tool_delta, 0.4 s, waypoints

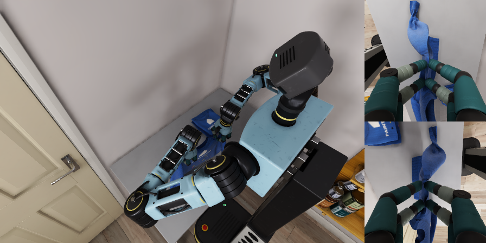R 180 841 609, -8 99 11, 58 14 -80, 0, tips 19 -10 129, 19 6 128, -19 8 128, -19 -8 128. L 5 841 483, -9 99 12, -58 -15 80, 0, tips 19 11 129, 19 -4 127, -19 -7 128, -19 7 129. Base. Camera 1146, -1 76 65, 100 2 0

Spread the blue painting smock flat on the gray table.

R498456434515501500500t500517492i500477486m500476485r500525485 L499545435486500500500t500482491i500520488m500524485r500475485 B500500500
